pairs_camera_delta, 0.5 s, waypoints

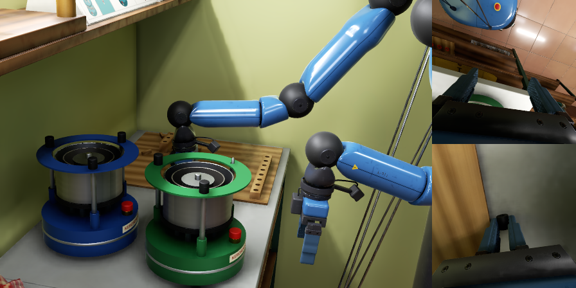R -71 128 1559, 11 94 33, -17 35 -92, 20. L 194 219 1180, -11 93 36, -8 35 -93, 94. Base. Camera 719, 5 -93 -36

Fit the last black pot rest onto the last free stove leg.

R: position x=+36 y=-85 z=-108 rotation rx=+1.6 ry=-24.5 rz=+20.8 grip=-20 | L: position x=+0 y=+0 z=+0 | base forward=+0 left=+0 turn_left=+0.0
